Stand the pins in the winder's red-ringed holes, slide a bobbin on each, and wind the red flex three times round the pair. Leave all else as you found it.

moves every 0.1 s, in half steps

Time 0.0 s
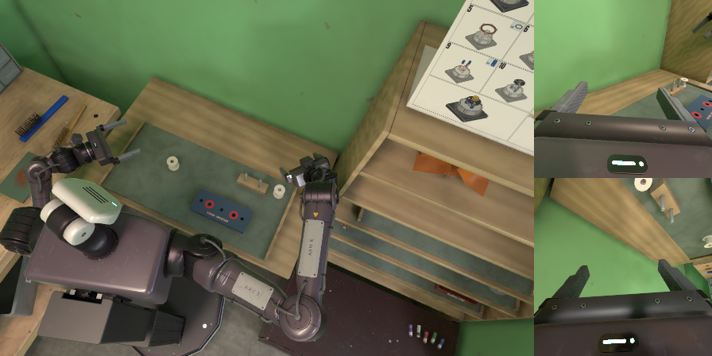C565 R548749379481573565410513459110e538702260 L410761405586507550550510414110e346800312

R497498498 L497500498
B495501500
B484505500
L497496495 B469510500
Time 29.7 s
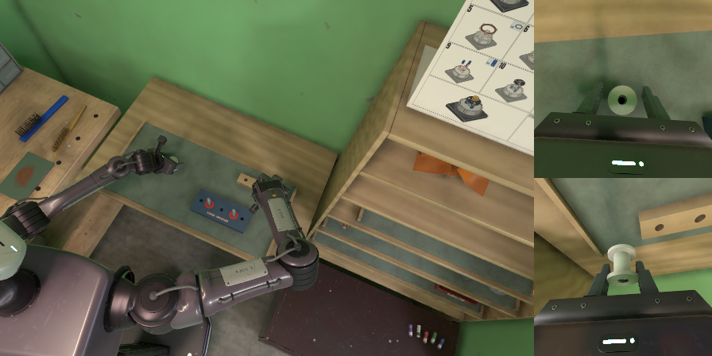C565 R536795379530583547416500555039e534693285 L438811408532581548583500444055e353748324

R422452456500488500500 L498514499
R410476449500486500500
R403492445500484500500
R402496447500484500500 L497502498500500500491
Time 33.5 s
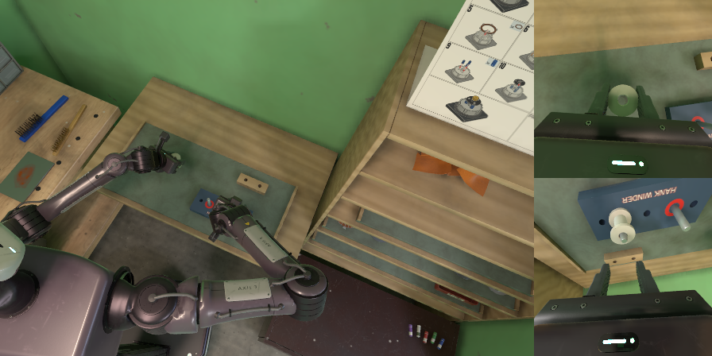C565 R501786356519582554412490547040e537691272 L446790400535581547581500441039e354749322

R521458493513526518500 L563470430500520500500
R519460492511526519500 L568488421500522500500
R519458492511526519500 L569494420500522500500
R518458494512526517500 L569498420500522500500
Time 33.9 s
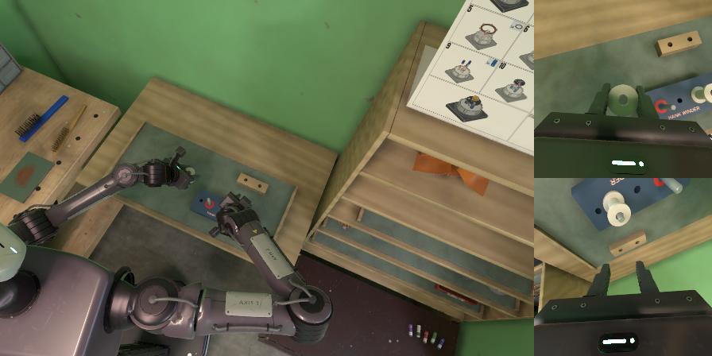C565 R506777355519580557426473561040e538690261 L461788383541581541570501428039e359750320

R518458494512528517500 L571496421500524500500e536502490
R519460492511528519500 L568498424498522499500e537500489
R519458492511526519500 L561500431498520499500e533498491
R519458492512526517500 L539510452501514498500
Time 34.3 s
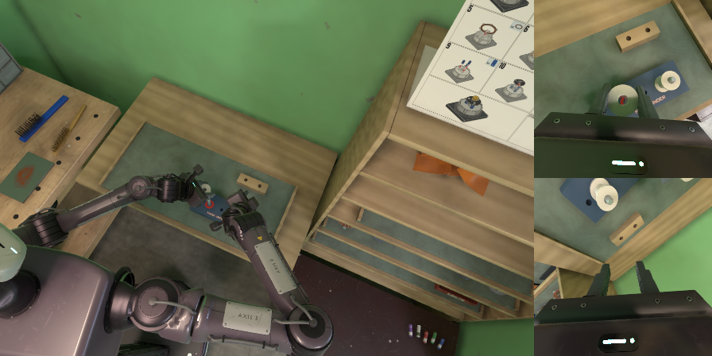C565 R511768354520577560445458572040e537689251 L476788367548581534558500418039e366750318

R518458494512526517500 L518520474501508498500
R518460494512526517500 L505516491
R518462494512524517500
R512470494509520515500
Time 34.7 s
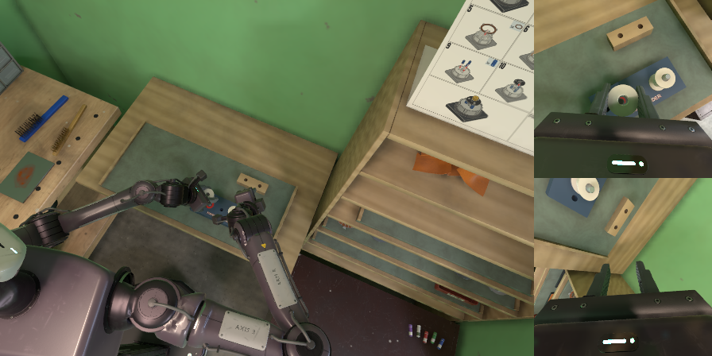C565 R515760353521575563465446576040e535689243 L478791366549581533556500417039e367750318

R509478495505514509500 L497498498
R505488497502508504500
hold
hold
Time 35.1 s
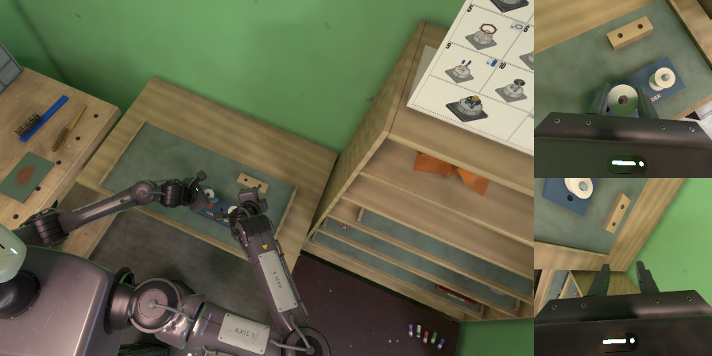C565 R516758352522575563471444577040e534689242 L478791366549581533556500417039e367750318

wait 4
L498498496
hold
L497498498
hold
hold
L496500499
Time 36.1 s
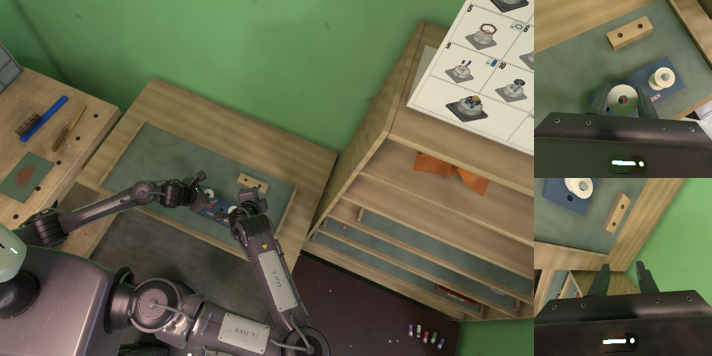C565 R516758352522575563471444577040e534689242 L477791365549581533556500417039e366750318

L494502501
L496506502
L497510500
L498514499
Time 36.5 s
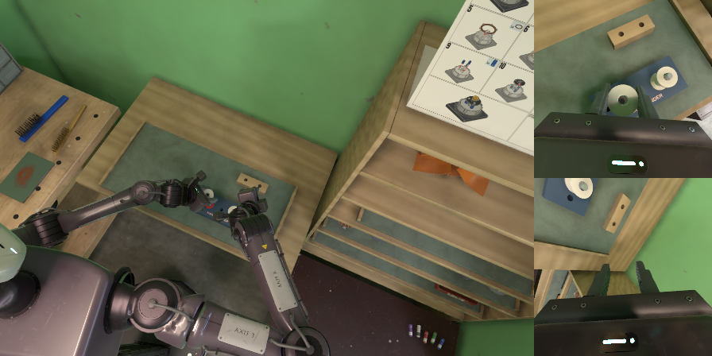C565 R516758352522575563471444577040e534689242 L477793366549581533556500417039e366750318

L497520498
L497528498
L497534498500500500500
L497536498
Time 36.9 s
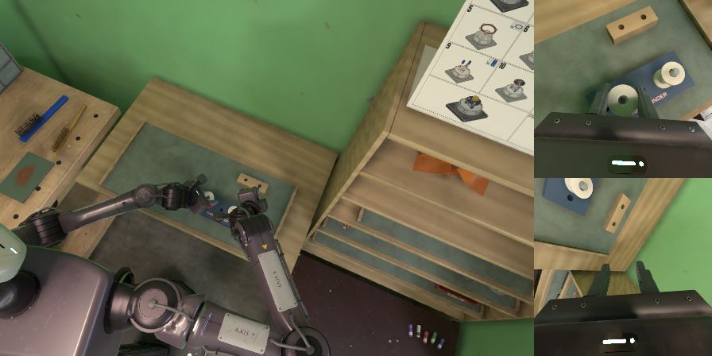C565 R516758352522575563471444577040e534689242 L477799366548581533556500417039e366750319

L498534499
L498526499
L497516498500500500523
L497508498
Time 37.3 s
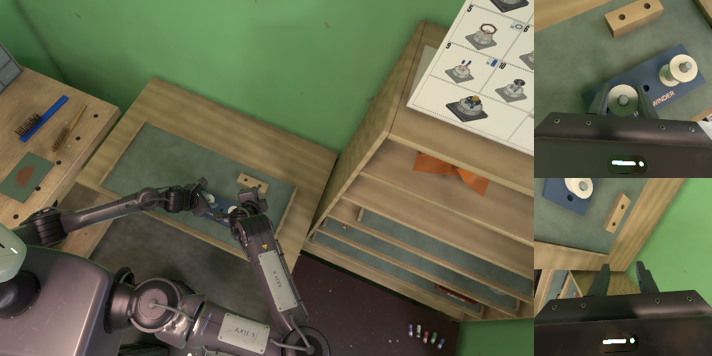C565 R516758353522575563471444577040e534689242 L477805366548581533556500417039e366749319

hold
hold
hold
L498498499
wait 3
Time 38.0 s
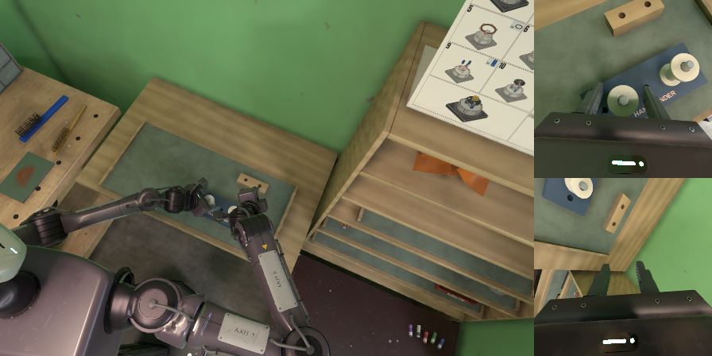C565 R516758352522575563471444577040e534689242 L477806366548581533556500417062e366749319

R502488497503504505500 L497472498e504502495
R508478496507510511500 L496444499500500500488e501502496
R513470493512518514500 L486426499501498498500e492504497
R516466490513522518500 L470422499
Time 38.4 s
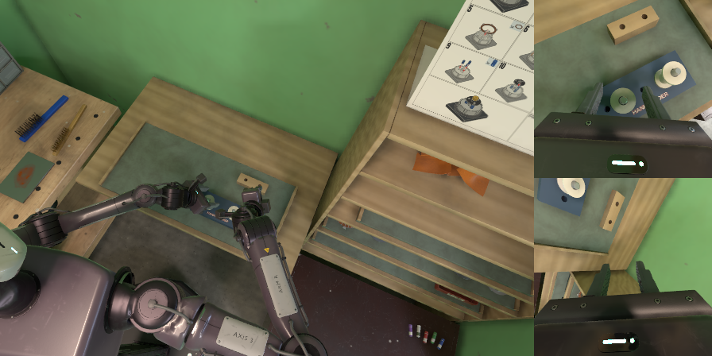C565 R519754352522573565481438576040e533689238 L476796366548581534557500418058e365750318

R517462491515522522500 L438434504502496497500
R518460494515524522500 L408452509505492494500
R518460494514524521500 L394462510505492494500e420520472
R519460495515524520500 L393464512505492494500e423516464
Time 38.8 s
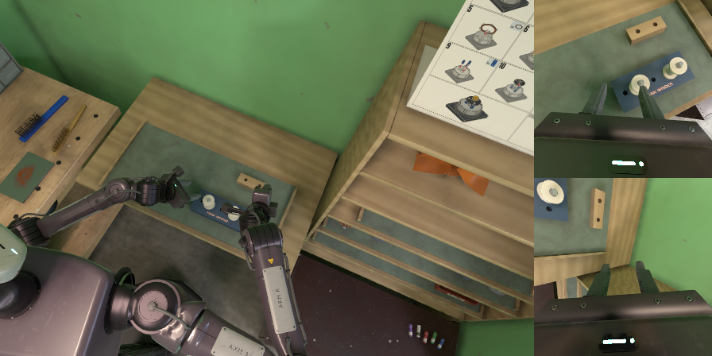C565 R523746351522569569505429570040e529690230 L459784368550578538560501420050e351754314

R522462492514524521500e486514476 L394466510505492494500e426510464
R522462492514524521500e488516480 L396466509505492494500e428506465
R522462492514524521500 L394466510505492494500e430502462
R522462492514522521500 L394466510505492494500e434498460
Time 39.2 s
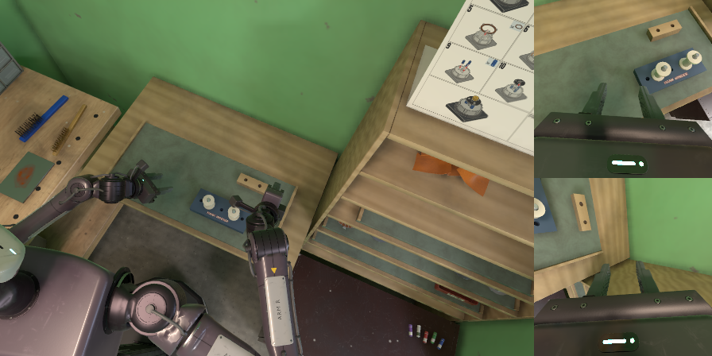C565 R528738349523566572529425559040e526693225 L436776370551574544565501424050e334756305

R521462493515522520500 L394466510505490494500e436494462
R521462493515524520500 L399466511505490494500e441488465
R522460492515524522500 L417472508504494495500e452486474
R522462492514524521500 L442482505502496497500e465488483
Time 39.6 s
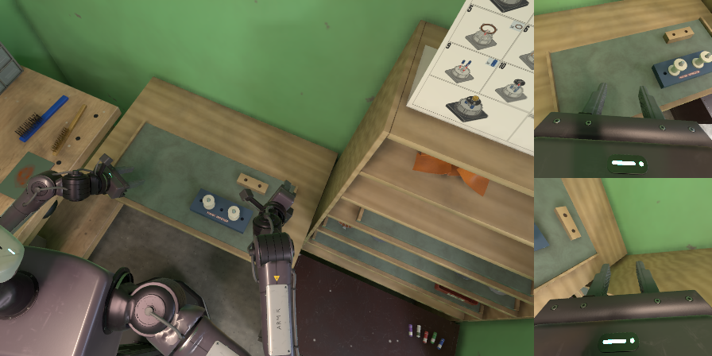C565 R533731348526562574548425545040e524695222 L417770373551570550569500428050e321753297

R522464492514524521500 L470490502
R521464493515522520500
R516472492510516516500
R509478495507512511500 L498500499
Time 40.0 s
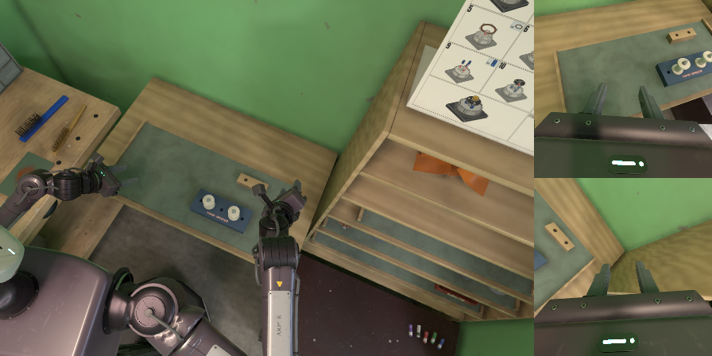C565 R538723347529558576567431527040e523697220 L412768373551569551570500429050e318752296

R502486497
R497494498502502501500
hold
hold
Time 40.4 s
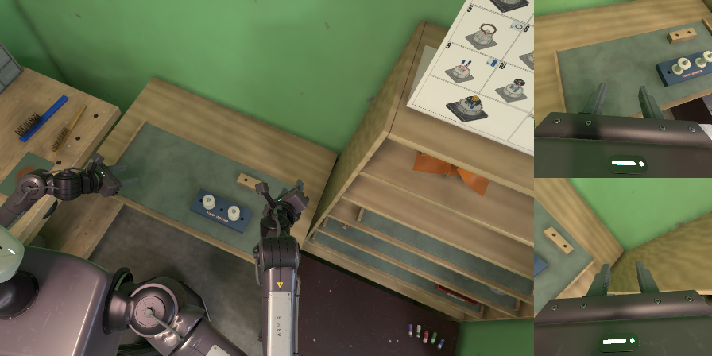C565 R539722347530558576570432524040e523697221 L412768373551569551570500429050e318752296

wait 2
B500498498
B499490493
B498480486
B497469479
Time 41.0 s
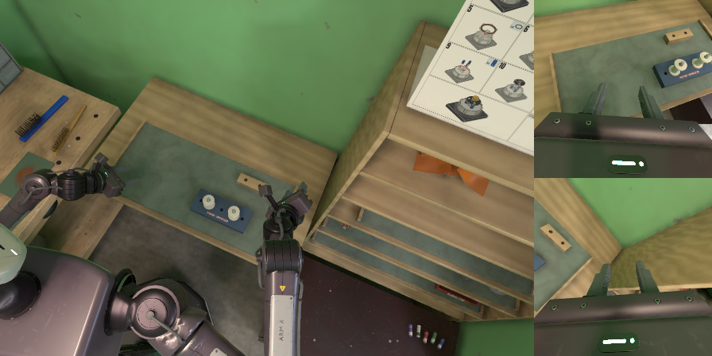C565 R543721343532557575570432522040e526697217 L417768372552569550569500427050e323752297

B495461473
B494454468
B494449464
B494447463
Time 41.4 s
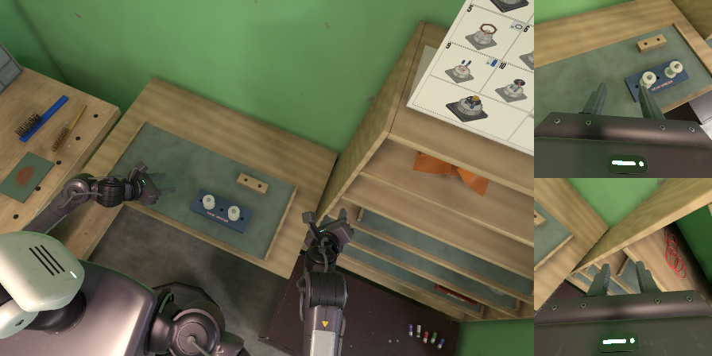C565 R572722324539558572572432515040e541697200 L448768365557569545562500421050e346752299

B493448463
B493451465
B494454468
B495461472
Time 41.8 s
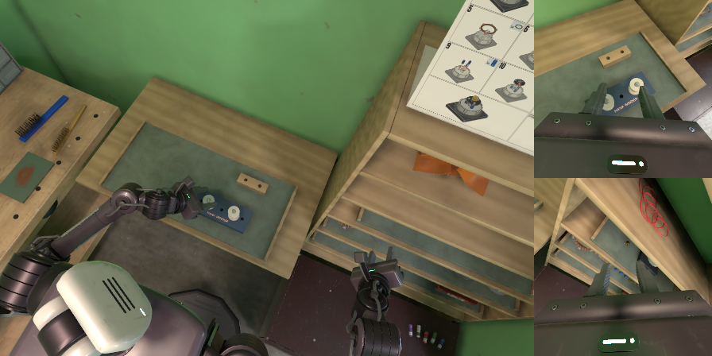C565 R600722299546558568573433508040e555697180 L481768353561570538553501415050e373752299

B497469477
B498478484
B499488492
hold
